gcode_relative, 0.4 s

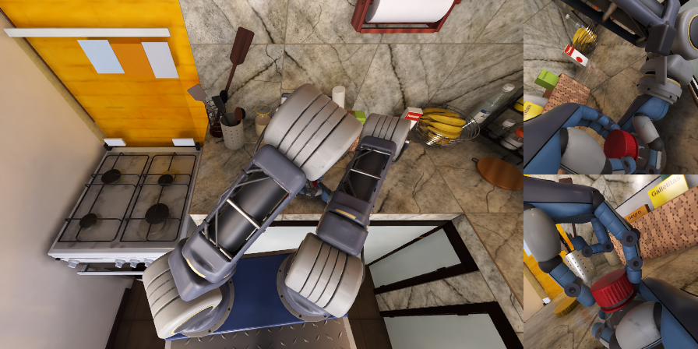R 547 -211 38, 8 98 -19, 100 -8 0, 2, tips 14 28 101, 17 46 102, 3 39 101, -10 43 99. L 543 -245 86, 1 1 -100, -50 87 0, 32, tips 13 -18 104, 20 -62 105, 5 -63 105, -9 -34 52. Camera 134 -9 742, 58 -6 -81, -11 -99 0

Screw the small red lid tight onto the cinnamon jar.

T1 G91 G1 X0.3 Y-0.2 Z-0.3 A0.0 B0.0 C0.0 S0.0
T2 G91 G1 X0.1 Y-1.3 Z0.0 A0.0 B0.0 C-38.7 S16.6
T2 M100 (thumb) 0.0 -1.5 -1.5
T2 M100 (ring) 0.0 -1.1 -2.0
